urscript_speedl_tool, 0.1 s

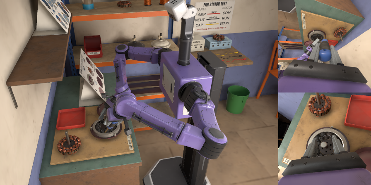R -215 890 1068, -55 75 -38, -58 0 82, 49. L -127 700 827, -35 81 47, -92 -21 -34, 33. Base. Camera 988, -1 55 84, 100 1 0

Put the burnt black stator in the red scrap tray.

speedl(in_tool([0.005, 0.006, 0.002, 0.00, 0.00, 0.00]), a=5) # right
rq_move(230) # right
speedl(in_tool([0.000, 0.000, 0.000, 0.00, 0.00, 0.00]), a=5) # left
rq_move(255) # left
set_base([0.000, 0.000, 0.00])
